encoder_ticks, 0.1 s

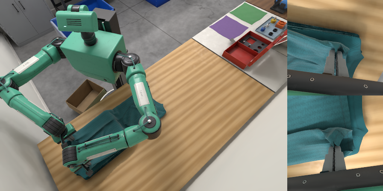R joints 98 13 -98 93 -83 83 19, 551 42 937, 0 0 -100, 87 -49 0, 2. L joints 93 39 -93 91 92 -89 -68, 640 206 938, 0 0 -100, 86 -50 0, 4. Torso joints 578. Base. Camera 652 604 1900, -46 -24 -86, -36 93 -7
3163,2191,929,3109,1109,2992,2267,2,3111,2490,987,3087,3100,1036,1275,4,578,0,0,2048

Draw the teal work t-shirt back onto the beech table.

3154,2191,923,3102,1100,2985,2260,0,3101,2483,985,3076,3093,1044,1271,6,578,0,0,2048
